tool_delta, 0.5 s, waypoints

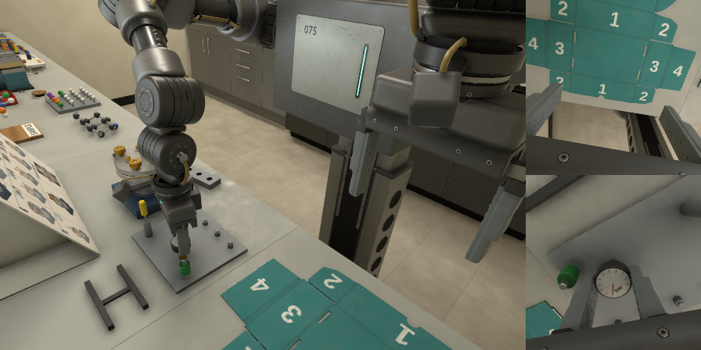R -151 464 482, 0 100 0, -45 0 89, 37. L 147 193 247, 0 100 0, -65 0 76, 110. Base. Camera 517, 1 53 85, 100 -3 0

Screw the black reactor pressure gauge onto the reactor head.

R503516444500500480464 L500500500 B500500500
